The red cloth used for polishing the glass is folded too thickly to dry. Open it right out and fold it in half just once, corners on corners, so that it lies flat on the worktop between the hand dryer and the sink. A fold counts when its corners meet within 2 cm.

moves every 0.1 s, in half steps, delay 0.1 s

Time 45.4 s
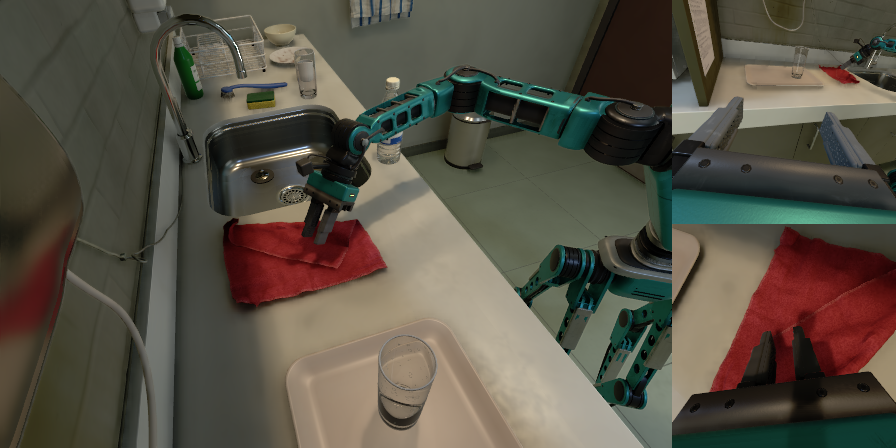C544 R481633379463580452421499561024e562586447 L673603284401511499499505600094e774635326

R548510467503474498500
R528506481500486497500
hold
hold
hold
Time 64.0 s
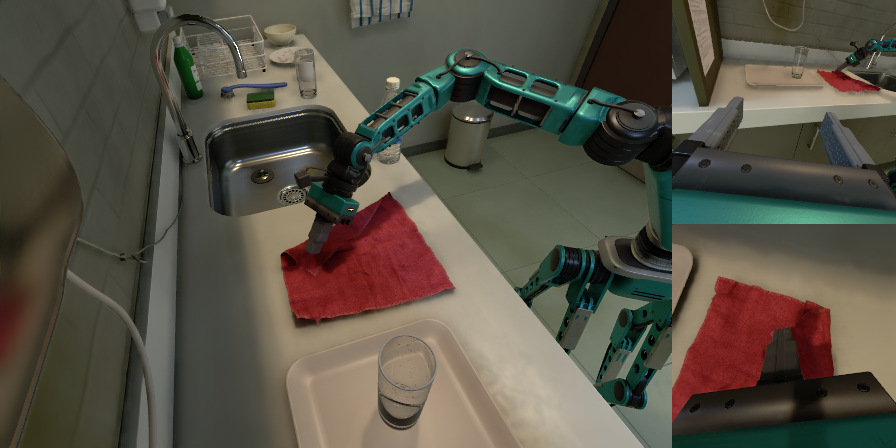C544 R479636376459579455429503571000e560577442 L673603284401511499499505600094e774635326

hold
R505506497499498498514e500510503
R509512491499498498528
R510516490
R509516491499500498521
R507518495
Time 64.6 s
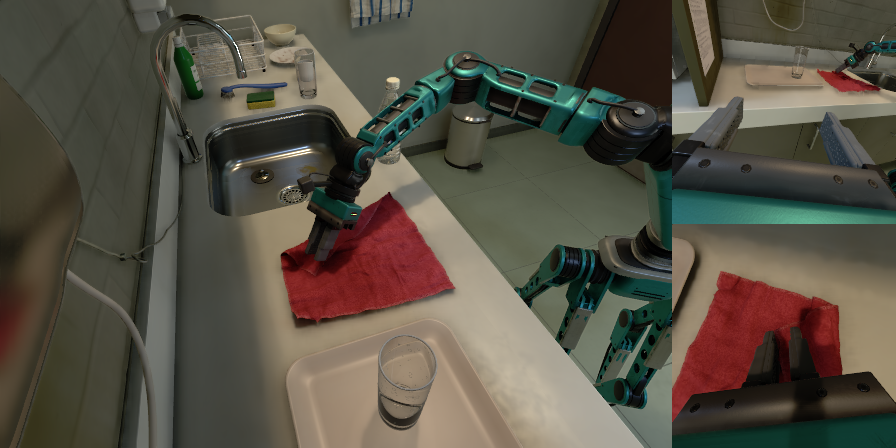C544 R481639374460579455429504570022e560578442 L673603284401511499499505600094e774635326

R503522498
R502526499
R500524500
R500514500
hold
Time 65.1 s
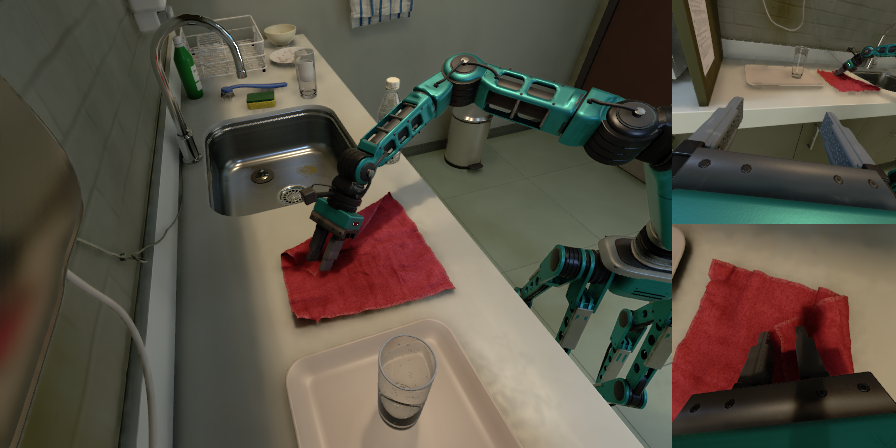C544 R481644373460579454429505570029e559579441 L673603284401511499499505600094e774635326

hold
R500508500508500504500
R502510499513500508500
R502508499
R500506500503500500500
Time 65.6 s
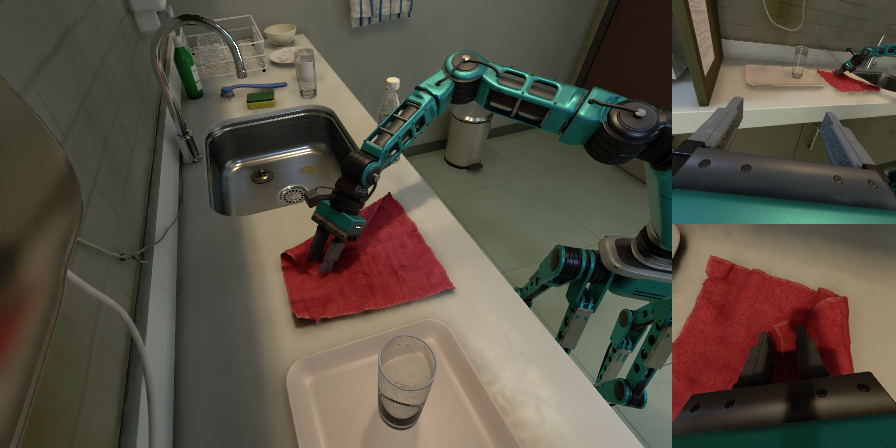C544 R481645373456580458429498570030e559577441 L673603284401511499499505600094e774635326

R500506500
R500506500502500499497
hold
hold
R500506500499500498497
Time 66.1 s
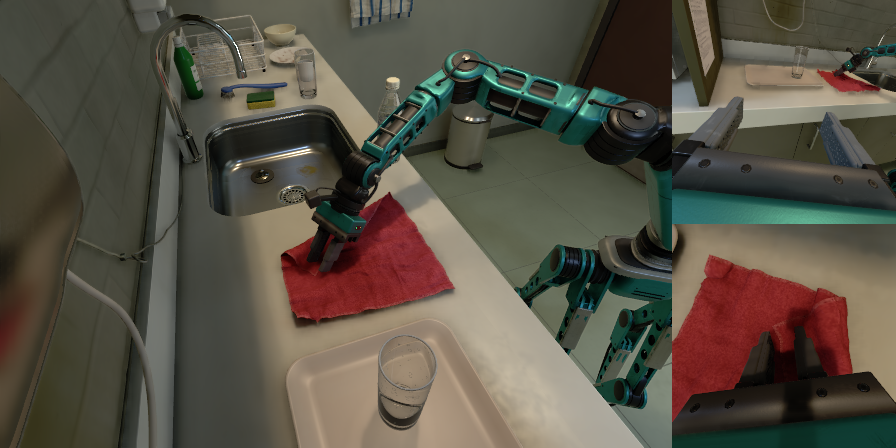C544 R481645373456580459429497570027e559577441 L673603284401511499499505600094e774635326

hold
R502506499502498499497
hold
R502506499499500498497
hold
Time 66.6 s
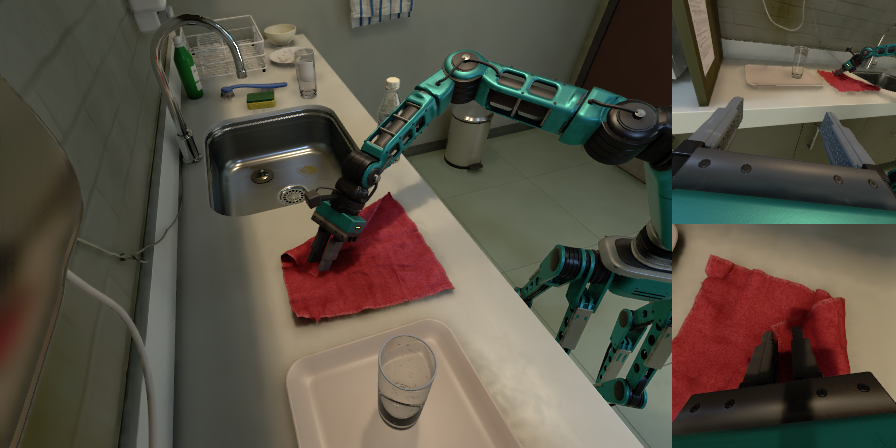C544 R481645373456580459428497570021e559577441 L673603284401511499499505600094e774635326

R502506499500500497497
hold
R502506499502500499497
hold
R502506499499500498497
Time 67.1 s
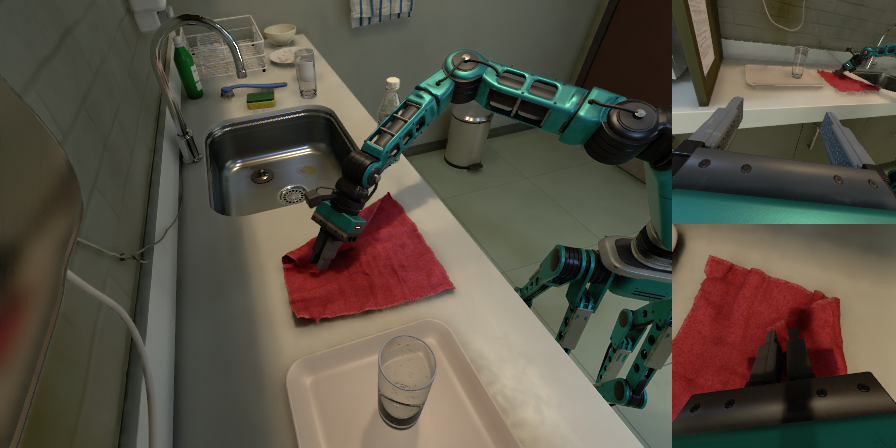C544 R481645374456580459429497570013e559577441 L673603284401511499499505600094e774635326

hold
R502506499500498497497
hold
R500508497502500499497
hold
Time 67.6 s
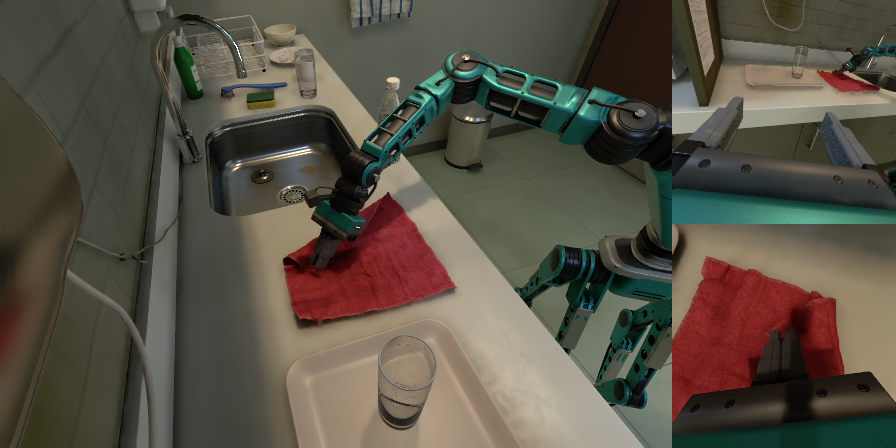C544 R481645374456580458429497570002e559577441 L673603284401511499499505600094e774635326

hold
R502504499
R498492504
R494476509499500498507
R491466511
